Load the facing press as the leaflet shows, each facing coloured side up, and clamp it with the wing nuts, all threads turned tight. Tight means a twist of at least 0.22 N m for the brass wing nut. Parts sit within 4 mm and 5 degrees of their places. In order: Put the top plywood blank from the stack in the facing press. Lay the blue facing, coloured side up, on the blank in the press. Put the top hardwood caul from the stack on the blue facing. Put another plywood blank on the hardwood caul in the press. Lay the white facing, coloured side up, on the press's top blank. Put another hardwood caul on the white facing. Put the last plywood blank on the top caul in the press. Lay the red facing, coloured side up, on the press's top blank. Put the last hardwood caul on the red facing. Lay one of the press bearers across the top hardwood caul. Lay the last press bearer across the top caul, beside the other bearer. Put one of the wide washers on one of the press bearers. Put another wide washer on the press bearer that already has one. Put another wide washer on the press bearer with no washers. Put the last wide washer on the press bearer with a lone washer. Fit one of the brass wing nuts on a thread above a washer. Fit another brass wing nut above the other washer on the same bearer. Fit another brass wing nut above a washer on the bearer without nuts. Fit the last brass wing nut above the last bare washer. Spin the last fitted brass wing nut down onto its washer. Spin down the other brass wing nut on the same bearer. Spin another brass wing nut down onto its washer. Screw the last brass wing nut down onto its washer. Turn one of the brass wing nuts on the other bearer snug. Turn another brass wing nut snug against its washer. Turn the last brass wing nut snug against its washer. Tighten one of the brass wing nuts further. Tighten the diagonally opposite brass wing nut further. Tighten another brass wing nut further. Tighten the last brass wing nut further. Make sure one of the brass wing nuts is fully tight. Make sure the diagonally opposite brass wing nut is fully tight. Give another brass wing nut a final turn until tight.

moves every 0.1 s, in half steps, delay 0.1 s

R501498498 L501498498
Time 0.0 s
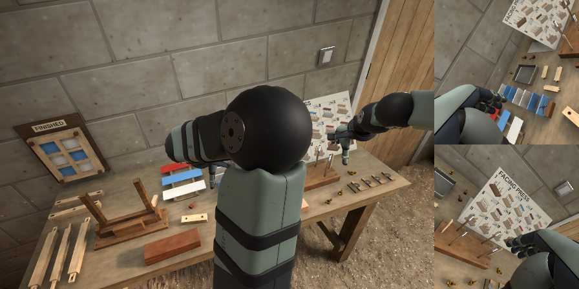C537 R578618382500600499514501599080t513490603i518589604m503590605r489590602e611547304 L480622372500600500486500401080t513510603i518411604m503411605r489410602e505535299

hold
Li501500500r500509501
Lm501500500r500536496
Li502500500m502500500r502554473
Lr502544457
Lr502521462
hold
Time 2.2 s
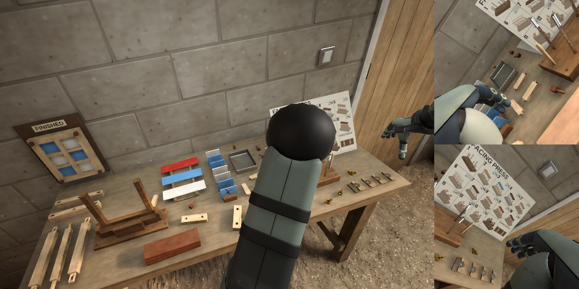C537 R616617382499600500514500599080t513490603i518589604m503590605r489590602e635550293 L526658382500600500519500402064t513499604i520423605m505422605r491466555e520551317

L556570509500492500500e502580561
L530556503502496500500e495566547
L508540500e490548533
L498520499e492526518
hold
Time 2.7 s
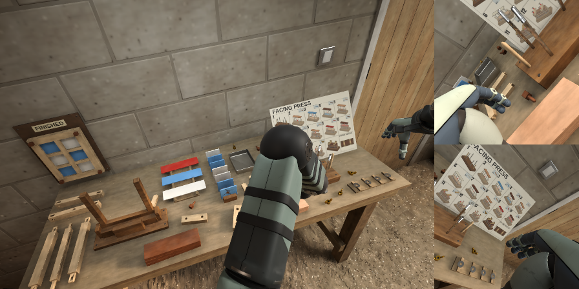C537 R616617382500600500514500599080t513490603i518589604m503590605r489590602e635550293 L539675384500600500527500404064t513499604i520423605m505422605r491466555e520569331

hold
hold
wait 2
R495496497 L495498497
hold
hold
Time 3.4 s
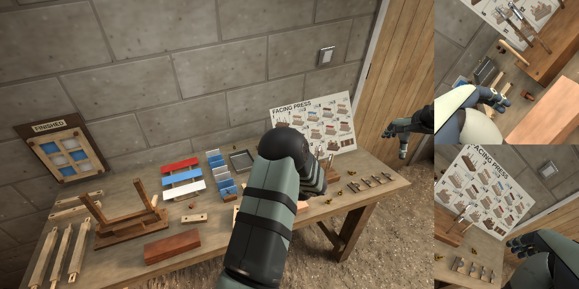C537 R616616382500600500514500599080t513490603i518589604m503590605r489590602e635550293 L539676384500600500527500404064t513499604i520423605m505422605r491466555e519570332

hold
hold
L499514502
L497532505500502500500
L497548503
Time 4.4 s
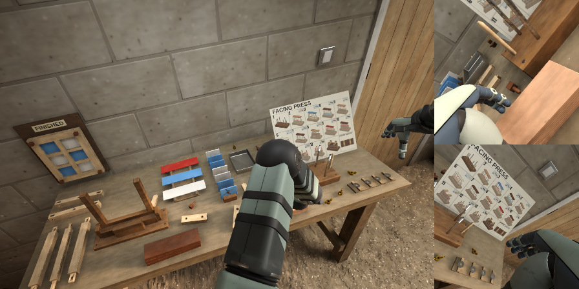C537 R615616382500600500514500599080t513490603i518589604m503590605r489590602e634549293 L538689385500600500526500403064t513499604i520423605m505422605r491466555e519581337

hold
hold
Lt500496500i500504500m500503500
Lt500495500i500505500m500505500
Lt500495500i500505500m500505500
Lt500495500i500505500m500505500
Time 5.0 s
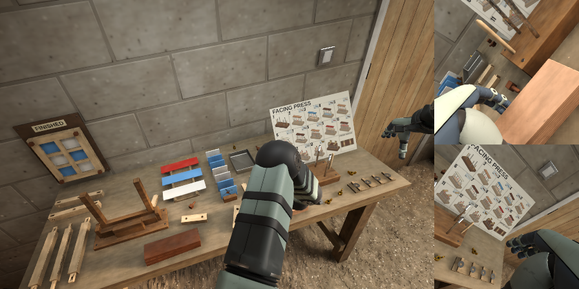C537 R615616382500600500514500599080t513490603i518589604m503590605r489590602e634550293 L538689385500600500526500403056t513495604i520427605m505426605r491466555e519581337

Lt500495500i500505500m500505500
Lt499500500i501500500m500505500
Lt500496500i500501500m500501500
Lt500489500i500504500m500503499r500500499
Lt501481499i499508500m500506499r500500497
Lt501482498i499509499m500508498
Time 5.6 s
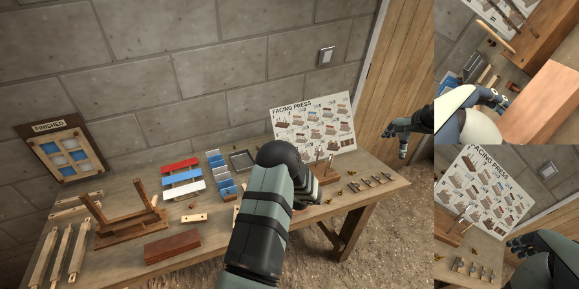C537 R615616382500600500514500599080t513490603i518589604m503590605r489590602e634550293 L538689385500600500526500403051t513493605i520429605m505429605r491466555e519581337

Lt501482498i499510500m500509499
Lr500500498
Lr500500498
Li500510499r500500498
hold
L498490499m500509498r500499498
L497474497
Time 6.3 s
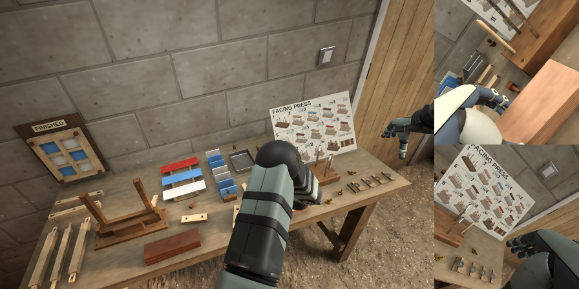C537 R615616382500600500514500599080t513490603i518589604m503590605r489590602e634550293 L538689385500600500526500403050t513492605i520430605m505429605r491466550e519581337

L499462494500506500500
L502456491500514500500i499509499r500499498
L503450487500532500500
L504442481500554500500
L505438478500572500500
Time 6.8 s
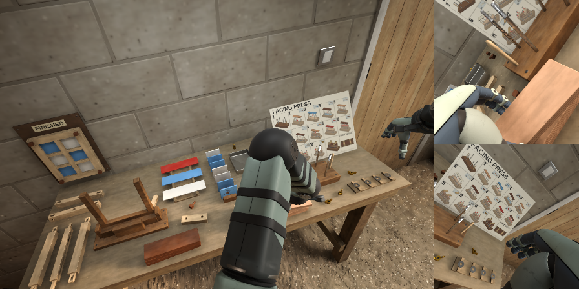C537 R616616382500600500514500599080t513490603i518589604m503590605r489590602e634549293 L539678383500600500509500400050t513492605i520430605m506429605r491464547e515572334

L506438476500586500500
L506440476500592498500
L506442476500596498500
L508444475500598500500
L508446475500598500500
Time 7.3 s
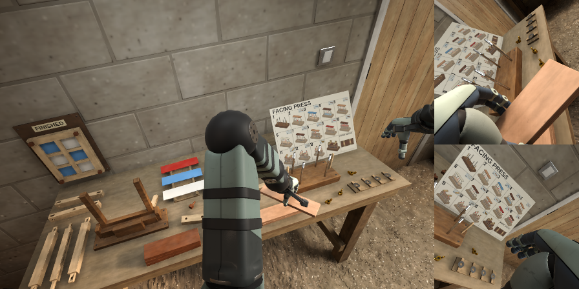C537 R615616382500600500514500599080t513490603i518589604m503590605r489590602e635550293 L541663377500600500435500424050t513492605i520430605m506429605r491464547e496557330

L508444475500596500500
L508442475500596500500
L508440473500592500500
L507440471500584500500
L506444474500566500500
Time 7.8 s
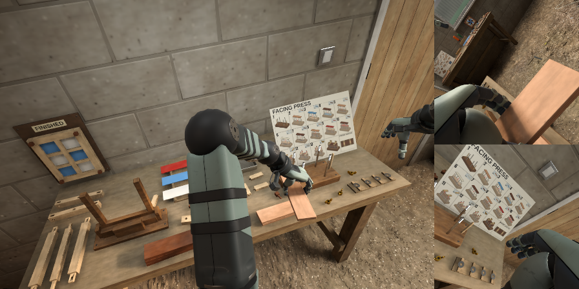C537 R615616382500600500514500599080t513490603i518589604m503590605r489590602e634550293 L544648371500600501400500499050t513492605i520430605m506429605r491464547e488555328

L507452478498546500500
R499498496 L504468485498526500500
L500484492500510500500
L499496496500502500500t502482498r500499500
hold
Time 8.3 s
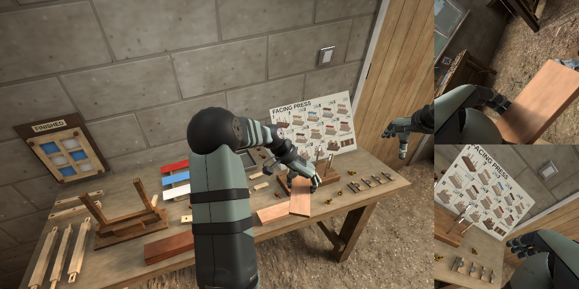C537 R615616382500600500514500599080t513490603i518589604m503590605r489590602e635549293 L545639367501600500404501529050t513492605i520430605m506429605r491464547e489553326

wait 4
L499498496
hold
hold
L500500498
B504500499
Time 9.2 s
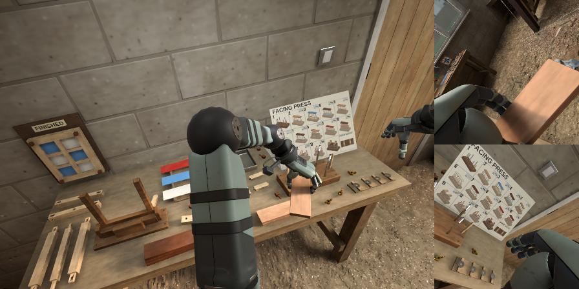C537 R615616382500600500514500599080t513490603i518589604m503590605r489590602e635549293 L546639367500600500404500529050t514492605i520430605m505430605r491463547e489553327

B511499498
B520498496
B529497495
B537496493
B542496492
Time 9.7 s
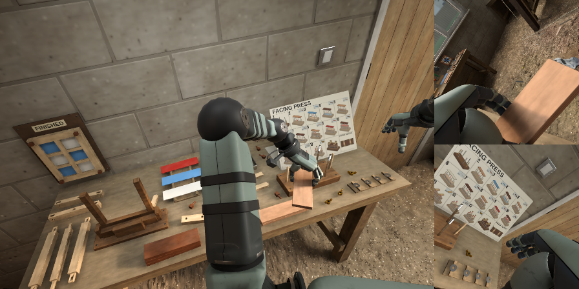C537 R620617390499600500516500599080t513490603i518589604m503590605r489590602e636549300 L550640377500600500405500530050t514492605i520430605m505430605r491463547e492554334

B546496492
B548496492
B550496491
B552495490
B552495490
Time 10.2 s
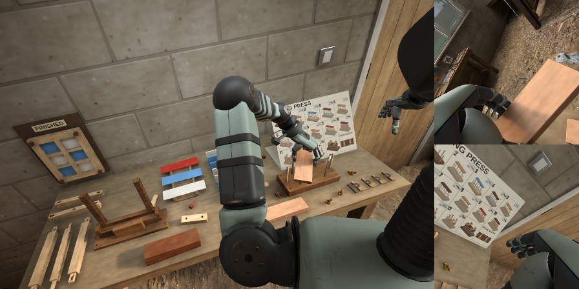C537 R629616412500600500519500598080t513490603i518589604m503590605r489590602e644549321 L559639401501600500406501533050t514492605i520430605m505430605r491463547e500554360

B550495491
B546496492
Lt500482498m499508499 B542496492
B536497493
B529498495
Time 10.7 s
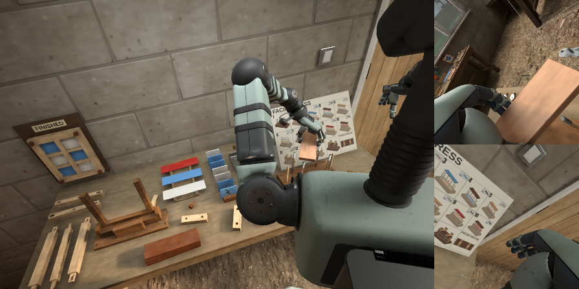C537 R641616434500600500522500598080t513490603i518589604m503590605r489590602e653549342 L570639425501600500407501536050t513492605i520430605m505430605r491463547e510553386

B522498496
B514499497
B506499499
hold
hold
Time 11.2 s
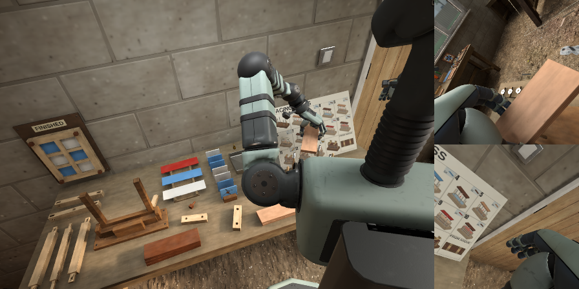C537 R645616441500600500523500597080t513490603i518589604m503590605r489590602e657549350 L574640433500600500407500537050t513492605i520430605m505429605r491463547e514553397

hold
hold
hold
hold
hold
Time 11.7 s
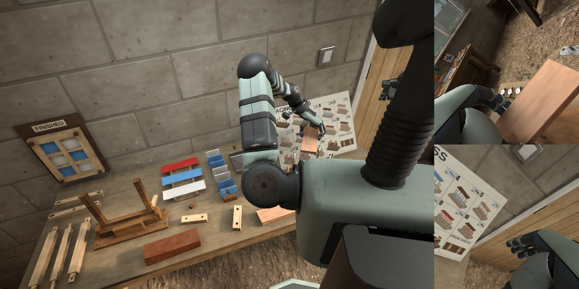C537 R645616441500600500523500597080t513490603i518589604m503590605r489590602e656550351 L574640433500600500407501537050t513492605i520430605m505429605r491463547e515554397

hold
hold
hold
L501504494500510500500
L501508487500524500500
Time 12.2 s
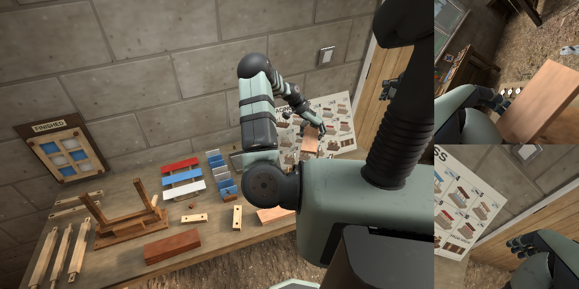C537 R645616441500600500523500597080t513490603i518589604m503590605r489590602e656549351 L574640432500600500407500538050t513492605i520430605m505429605r491463547e515554397

L502512483500540500500
L502514481500554500500
L502512483500558500500
L503512485500556500500
L502514483500560500500
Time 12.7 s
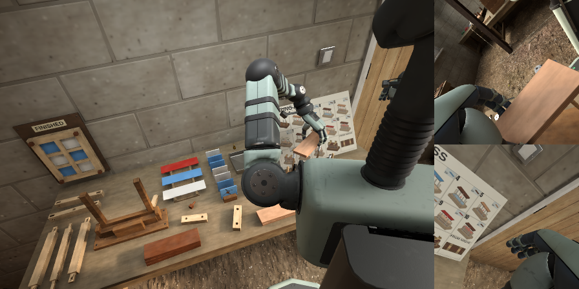C537 R645616441500600500523500597080t513490603i518589604m503590605r489590602e656549351 L575643429501600500431501573050t513492605i520430605m505429605r491463547e520559400

L502516481500564500500
L500518484500556500500
L501520487500540500500
L500522492500522500500
L497522495
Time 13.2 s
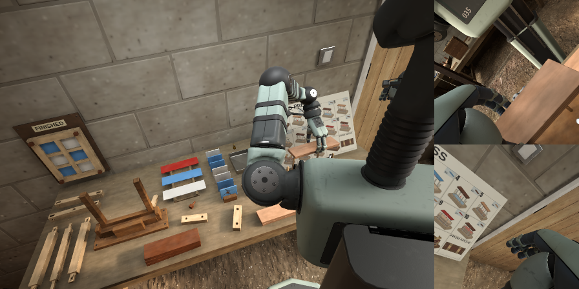C537 R645616441500600500523500597080t513490603i518589604m503590605r489590602e656549351 L576648425501600499471501596050t513492605i520430605m505429605r491463547e530567403

L495514497
hold
Lt499482498m500508499
L500498498
hold
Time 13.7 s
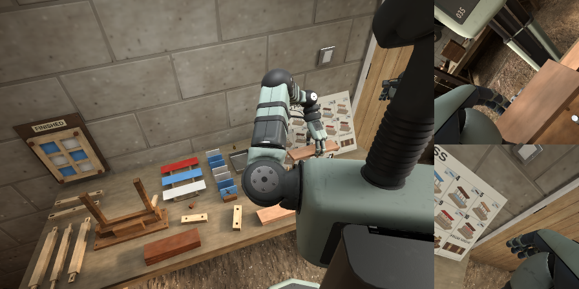C537 R645616441500600500523500597080t513490603i518589604m503590605r489590602e656549351 L576651425501600499473501596050t512492605i520430605m505429605r491463547e532568404

hold
L496502501500498498500
L497506503t502482498
L496510501500498498500
L498512499
